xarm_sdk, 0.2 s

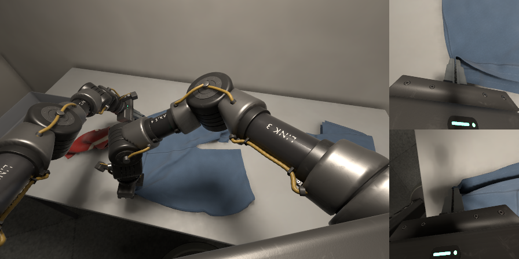R 402 171 39, 7 23 -97, 99 -15 4, 2. L 744 133 39, 22 -49 -84, -96 6 -28, 2. Base. Head -10 52. Camera 124 -13 692, 61 -11 -79, -17 -98 0
right.set_servo_cartesian([402.1, 171.4, 39.3, 177.8, -13.7, 81.7])
right.set_gripper_position(15)
left.set_servo_cartesian([743.6, 132.9, 38.5, -161.4, -27.2, -102.4])
left.set_gripper_position(16)
base.move(0.0, 0.0, 0.0)
head.move(-10.1, 52.0)

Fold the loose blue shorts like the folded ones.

right.set_servo_cartesian([403.0, 175.4, 34.2, 177.8, -13.7, 81.6])
right.set_gripper_position(0)
left.set_servo_cartesian([743.7, 133.1, 38.7, -161.4, -27.1, -102.4])
left.set_gripper_position(10)
